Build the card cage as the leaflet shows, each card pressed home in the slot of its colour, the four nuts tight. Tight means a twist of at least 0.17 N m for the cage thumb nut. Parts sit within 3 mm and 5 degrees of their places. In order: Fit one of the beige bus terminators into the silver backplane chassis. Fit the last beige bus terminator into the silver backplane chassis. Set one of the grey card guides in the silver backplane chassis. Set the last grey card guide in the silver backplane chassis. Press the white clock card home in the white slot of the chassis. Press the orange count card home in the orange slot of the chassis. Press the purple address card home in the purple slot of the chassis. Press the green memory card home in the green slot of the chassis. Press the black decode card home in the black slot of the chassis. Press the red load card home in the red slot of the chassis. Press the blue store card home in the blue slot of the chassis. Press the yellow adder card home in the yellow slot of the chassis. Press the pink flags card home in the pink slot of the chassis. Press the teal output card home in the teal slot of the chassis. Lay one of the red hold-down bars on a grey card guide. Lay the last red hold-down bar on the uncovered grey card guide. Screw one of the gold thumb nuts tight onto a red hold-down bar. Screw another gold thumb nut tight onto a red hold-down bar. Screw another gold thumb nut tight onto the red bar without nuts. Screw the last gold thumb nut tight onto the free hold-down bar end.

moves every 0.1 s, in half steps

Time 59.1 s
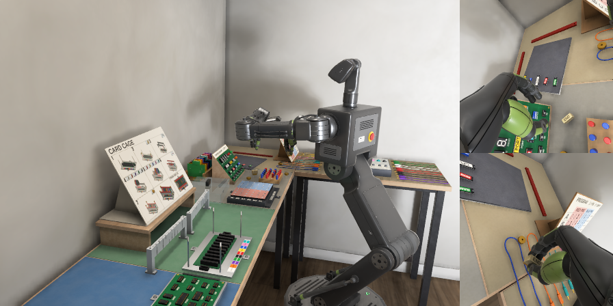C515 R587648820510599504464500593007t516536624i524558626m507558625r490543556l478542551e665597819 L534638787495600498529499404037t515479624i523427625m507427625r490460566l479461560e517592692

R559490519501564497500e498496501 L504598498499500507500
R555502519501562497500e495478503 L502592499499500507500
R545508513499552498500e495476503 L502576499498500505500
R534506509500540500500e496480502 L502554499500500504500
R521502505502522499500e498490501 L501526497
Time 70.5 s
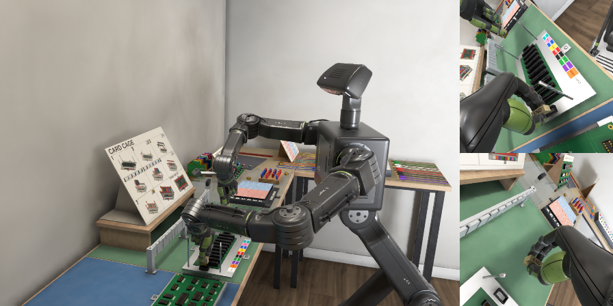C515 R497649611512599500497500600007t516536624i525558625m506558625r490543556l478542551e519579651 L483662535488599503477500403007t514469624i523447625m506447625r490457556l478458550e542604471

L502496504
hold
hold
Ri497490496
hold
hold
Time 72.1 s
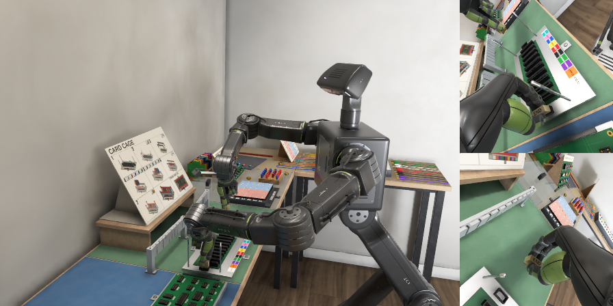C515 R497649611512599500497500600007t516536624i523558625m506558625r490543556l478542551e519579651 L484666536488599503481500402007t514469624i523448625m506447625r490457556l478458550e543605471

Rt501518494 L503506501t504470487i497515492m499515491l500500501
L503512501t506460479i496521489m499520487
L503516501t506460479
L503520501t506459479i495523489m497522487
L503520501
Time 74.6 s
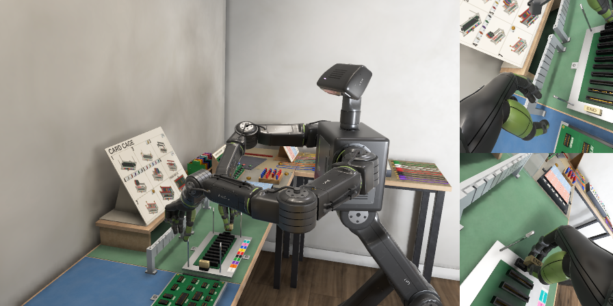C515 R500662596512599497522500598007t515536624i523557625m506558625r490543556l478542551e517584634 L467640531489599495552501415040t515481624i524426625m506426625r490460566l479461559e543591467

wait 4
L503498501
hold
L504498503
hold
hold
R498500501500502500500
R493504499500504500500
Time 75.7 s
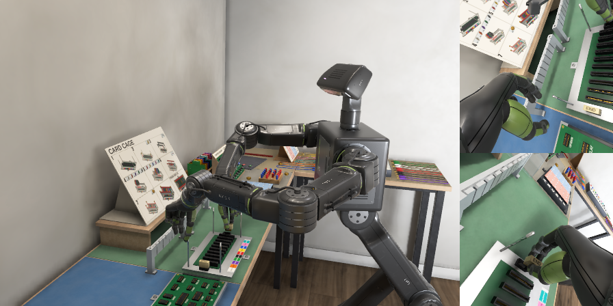C515 R499662596512599497522500598007t515536624i523557625m506558625r490543556l478542551e517585634 L467641531489599495552501415040t515481624i524426625m506426625r490460566l479461559e543591467

R496508500
R501512502
R503516501
R501516502t501519493m500493497
R503512501
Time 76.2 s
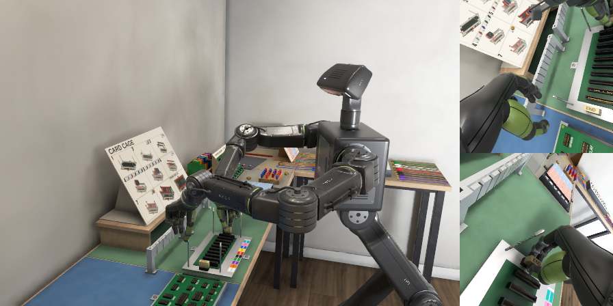C515 R498666596512599497523501597007t515536624i523557625m506557624r490543556l478542551e517587633 L467641531489599495552501415040t515481624i524426625m506426625r490460566l479461559e543591467

hold
R504502503
hold
R504504503t502524490i498488495m499491496
R504510503t505536481i497482492m499485492l500500501
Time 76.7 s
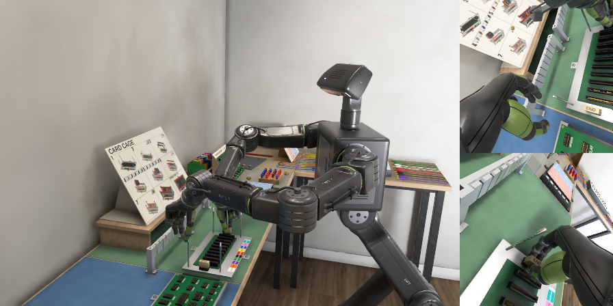C515 R498666595511599497523500597006t515536624i523557625m506557624r490543556l478542551e517587633 L467641531489599495552501415040t515481624i524426625m506426625r490460566l479461559e543591467

R504516503t506541477i496479490m499482490
R504522503
R504528503t506541476i495480491l501500500
hold
hold
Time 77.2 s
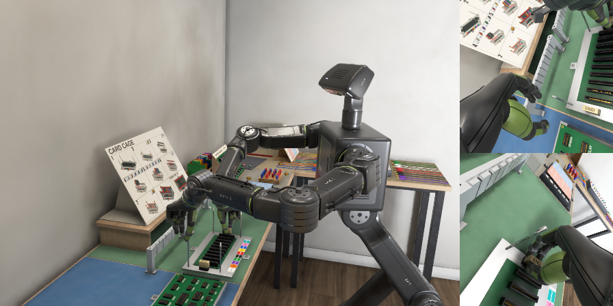C515 R499667595511599497524500597005t516536624i530556624m507556623r490543556l478542551e517588632 L468640531489599495552501415040t515481624i524426625m506426625r490460566l479461559e543591467

Ri490483492
hold
R502522504t504532484i493486494m498487494 L497500504499498498500
R505510504t503511497i502493498m500494498 L495500512499494498500
R505498504t502498501i506499500m501500500 L490500521500488500500
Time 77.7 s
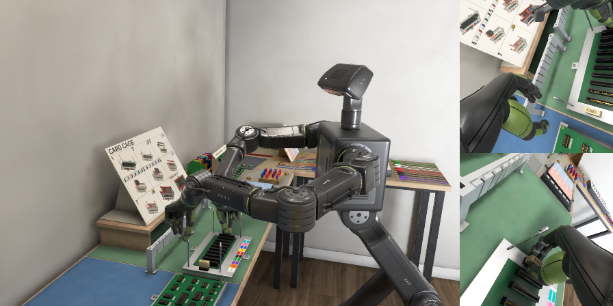C515 R498667595512599497523500597007t515536624i525557625m506557624r490543556l478542551e517588632 L466641532490599494555500416040t515481624i524426625m506426625r490460566l479461559e542591468

R505496504t502496501i505502500m501502500 L486500530502480499500
R502490504t501495499i503504499m500504499 L482500534503476496500
R502462504500498500500t500484499i502516499m500518500r500498503l500499501 L480502540503474496500
R498430510500494500500t500484499i498516500m500515501r500499503l500498505 L479504542503470496500
R488414533500476500500t499489500i498512501r500498507l500499504 L478506545504470498500
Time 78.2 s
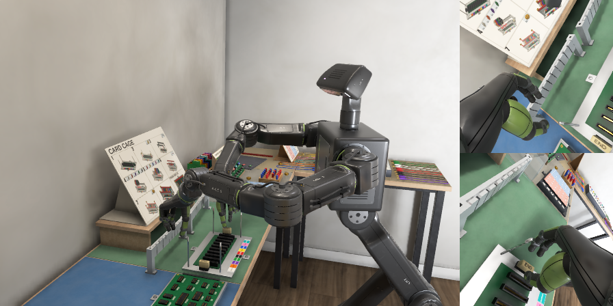C515 R498657597512599497519500598038t516519624i528572625m507573624r490542559l478540554e517583635 L461642542495600495574500432040t515481624i524426625m506426625r490460566l479461559e536591474

R475414560500456500500t499498500i496504501m499502501r500500504l500499503 L476508546504470498500
R466436578500442500500i496500501r500500504l500500502 L476508546504468498500
R462460587500436500500m500500501r500500502e520442573 L476510546504468498500e470498547
R458482589500432500500i498500500r500500502l501500502e524454578 L477510543504470498500
R458496589500432500500e528474585 L479508542504472498500
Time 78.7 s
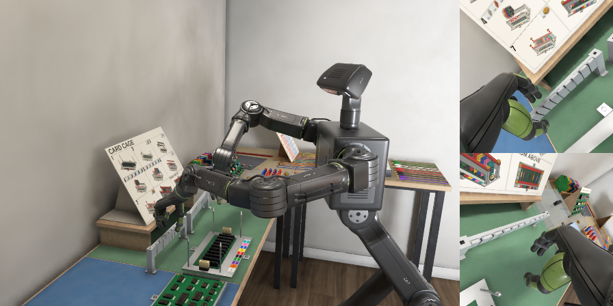C515 R487645619511599504462501593039t515520624i524574626m507574625r490541564l478540557e521567654 L454646554499600497590500456040t515481624i524426625m506426625r490460566l479461559e528591486

R463504589500432500500r500499502l500500502e535482590 L483508536504474498500
R464502586500434500500l500500502e541490592 L484506531502478499500
R471500569500446500500e539494576 L490504523503484501500
R479500551500460500500 L493502517503488501500
R489498526500478500500l501499500 L497502508
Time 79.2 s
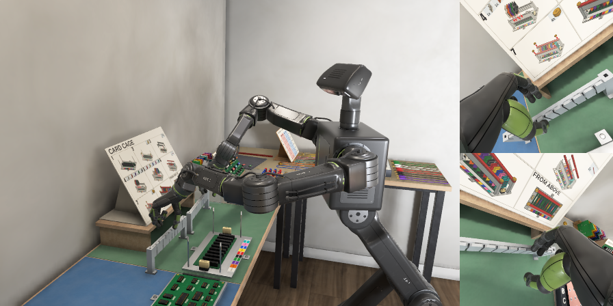C515 R478645639508599509423501563040t515520624i524574626m507574625r490540566l478540559e531564676 L450648561500600499596500472040t515481624i524426625m506426625r490460566l479461559e524593495

L501498502500498500500
hold
hold
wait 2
L502498499
R504498498
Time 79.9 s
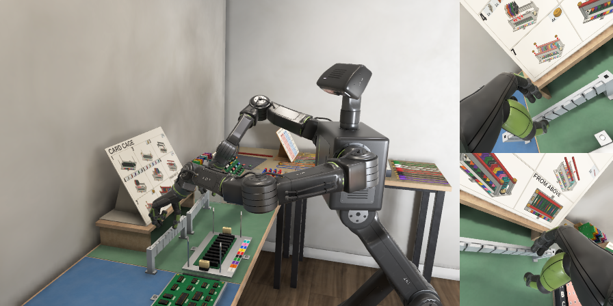C515 R478645639508599509422501563040t515520624i524574626m507574625r490540566l479539559e532564677 L450648561500600499596500472040t515481624i524426625m506426625r490460566l479461559e523593496

L503498496
hold
R502498499
hold
L504500503t500495500i500505500m500505500
L509506504
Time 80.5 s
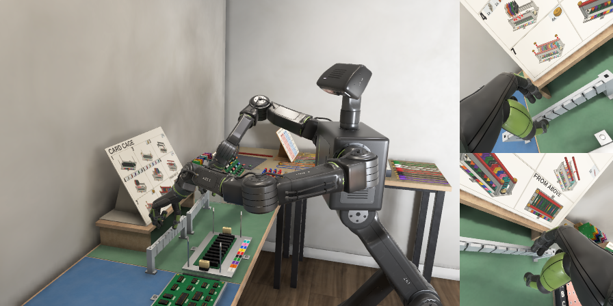C515 R478645639508599509422501563040t515520624i524574626m507574625r490540566l479539559e532564677 L450648561500600499596500472036t515479624i524428625m506428625r490460566l479461559e524593496

L511518503503500501500m500505500
L508532503t500496500i500505500m500505500
L505536502t500496500m500505500
L503532501i500504500m500505500
L502522499t500496500i500505500m500505500
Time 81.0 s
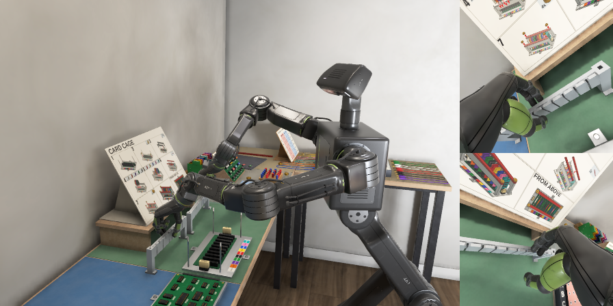C515 R478645639508599509422501563040t515520624i524574626m507574625r490540566l479539559e532564677 L451656562500600500596500472023t515473624i524435625m506436625r490460566l479461559e524597496

Lt500496500m500505500
Lt500496500i500505500m500505500
Lt500496500i500505500m500506500
L502498499t500496500i500505500m500506500
Lt500496500i500505500m500500499
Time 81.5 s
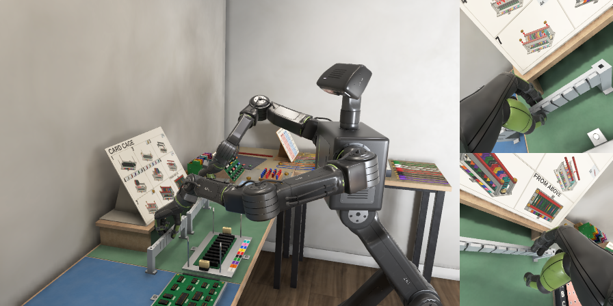C515 R478645639508599509422501563040t515520624i524574626m507574625r490540566l479539559e532564677 L451657562500600500596500472011t515468625i524442626m506443626r490460566l479461559e524598496

Lt500501500i500505500
Lt500492498i499504499m500505498
Lt502476491i497512495m499514495r500500498l500500498
Lt505461480i496518491m499521490r500500497
Lt506457476i496521489m498521488l500500497
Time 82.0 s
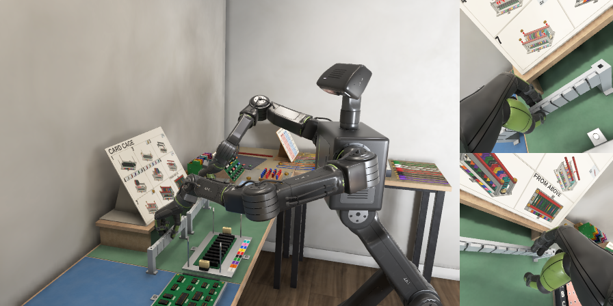C515 R478645639508599509422501563040t515520624i524574626m507574625r490540566l479539559e532564677 L451657562500600500596500472007t515466624i524444625m505444625r490460564l479461558e524598496

Li496521489m499522487r500500497
Lr500500497l501499498
Ll503503502
hold
hold
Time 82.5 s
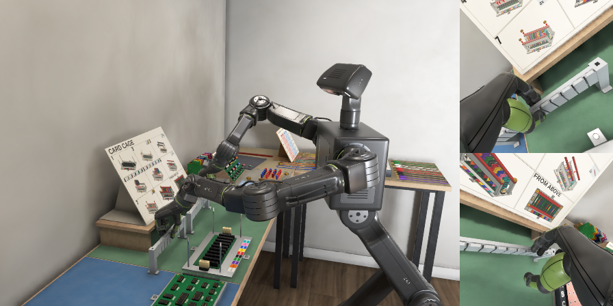C515 R478645639508599509422501563040t515520624i524574626m507574625r490540566l479539559e532564677 L451657562500600500596500472006t515466624i522444625m506445625r490460561l481463558e524598496

Ll502502503
hold
hold
hold
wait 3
R498498496499494503500 L504466495500502500500
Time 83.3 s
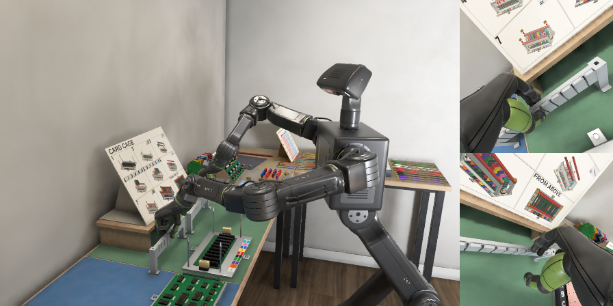C515 R478645639508599509422501563040t515520624i524574626m507574625r490540566l479539559e532564677 L451657562500600500596500472006t515466624i521444625m506445625r490460561l482465560e524598496

R496498493497488504500 L506432486500508500500
R496498493496486502500 L514412461500520500500e514456457
R494500492496482502500 L522410434500530500500e526452437
R492500488496478505500 L527420414500540500500
R491500487496476505500 L529434404500546500500
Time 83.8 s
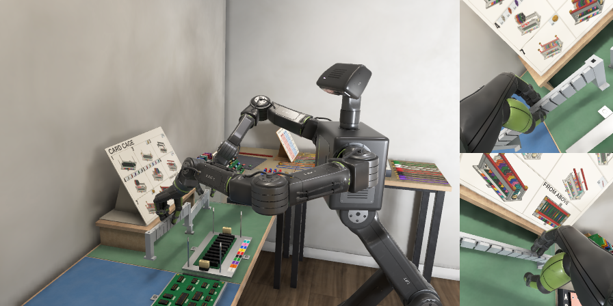C515 R476646637504600507413500550040t515520624i524574626m507574625r490540566l479539559e534564679 L455637549500600500588500452006t516466624i521443625m506445625r490460561l482465560e530588482

R487500489495476503500 L531446399500550500500
R487502489495476503500e507518519 L533454395499552498500
R488500490493476504500e509528522 L534460392499554498500
R489500492493478504500e511520521 L533468393500554500500
R492500493495482503500e506512511 L532500400500550500500
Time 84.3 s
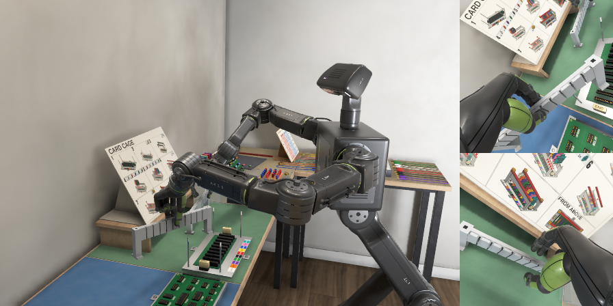C515 R472647634501600502404500530040t515520624i524574626m507574625r490540566l479539559e536569684 L463626521500600500555500417006t516466624i521443625m506445625r490460561l482465560e542587468

R493498495496484502500 L529530413499542498500
R495500496496486502500 L521552440499530498500
R496500497496490502500 L509552470500516500500
R499500498 L504532491500506500500
hold
